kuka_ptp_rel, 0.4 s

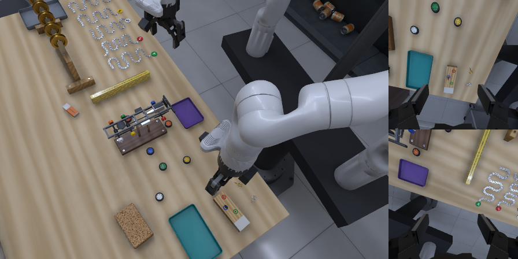R joints -9 25 -24 85 10 72 13, 520 -274 207, 1 1 -100, 48 -88 0, 85. L joints -2 31 -25 83 13 69 42, 537 210 170, 0 -1 -100, -92 -40 0, 85. Camera 744 364 828, -25 -41 -88, -91 40 7

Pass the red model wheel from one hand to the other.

R: PTP_REL {A1 -1.90, A2 -1.12, A3 -0.96, A4 2.80, A5 -1.35, A6 -4.97, A7 2.58}
R: GRIP(45.3)
L: PTP_REL {A1 -2.45, A2 -1.45, A3 -1.21, A4 2.30, A5 -2.65, A6 -4.11, A7 0.96}
L: GRIP(45.4)
